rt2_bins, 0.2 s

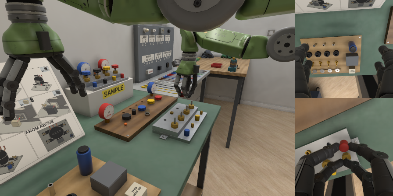R 441 -208 72, 2 0 -100, -27 -96 0, 12, tips 19 -13 146, 18 14 146, -18 4 146, -18 -7 146. L 528 323 194, 0 0 -100, 0 -100 0, 126, tips 18 74 147, 18 -74 147, -18 -74 147, -18 74 147. Base. Camera 156 473 323, 55 -76 -35, -81 -59 0

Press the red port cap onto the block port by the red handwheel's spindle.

0 95 130 136 128 129 130 255 128 128 128 128 128 128 128 128 128 128 128 128 128 128 128 128 128 128 0 128 128 128 128 128 128 128 128 128 128 128 128 128 128 128
